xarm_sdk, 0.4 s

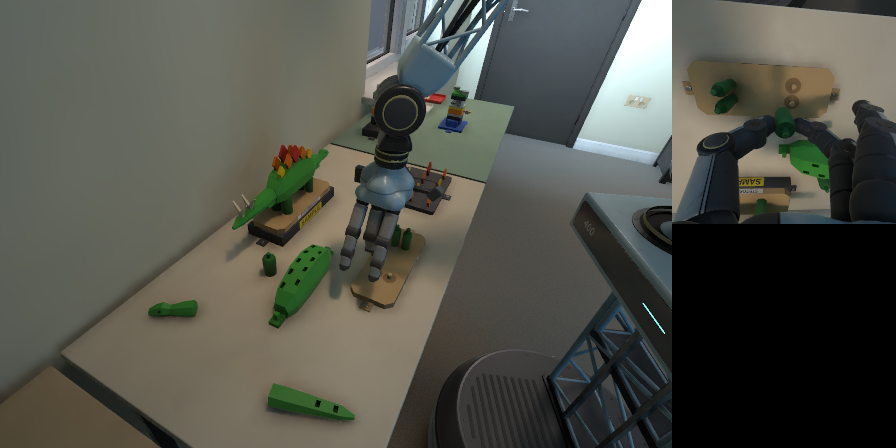R 554 -64 93, 1 4 -100, 35 93 5, 20, tips 0 -22 174, 30 98 176, 0 21 177, -30 98 176. Base. Camera 586 510 569, 8 -79 -61, -99 -12 2
arm.set_servo_cartesian([553.6, -63.9, 92.8, 177.3, -0.1, 159.4])
arm.set_gripper_position(113)
arm.move_thumb(0.0, -22.3, 174.3)
arm.move_index(30.3, 97.9, 175.7)
arm.move_middle(0.0, 21.3, 176.8)
arm.move_ring(-30.3, 97.8, 175.7)
base.move(0.0, 0.0, 0.0)

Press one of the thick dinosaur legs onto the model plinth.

arm.set_servo_cartesian([551.9, -45.3, 73.9, 177.0, -0.3, 159.4])
arm.set_gripper_position(31)
arm.move_thumb(0.0, 14.7, 154.3)
arm.move_index(30.3, 97.7, 175.8)
arm.move_middle(0.0, -34.7, 138.8)
arm.move_ring(-30.3, 97.7, 175.8)
